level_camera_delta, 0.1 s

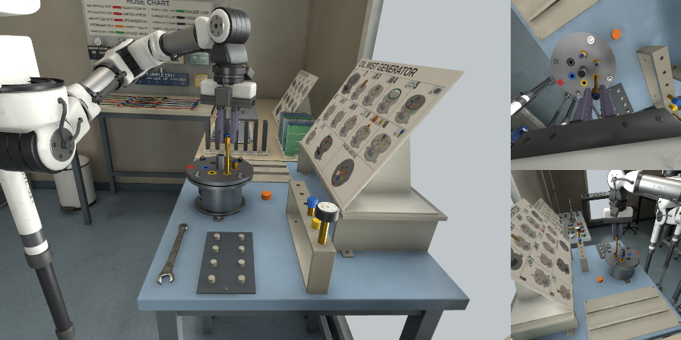R -52 195 627, 0 100 0, 98 0 -21, 14. Camera 1237, 2 40 92, 100 -5 0

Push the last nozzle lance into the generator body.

R500525500500500500486
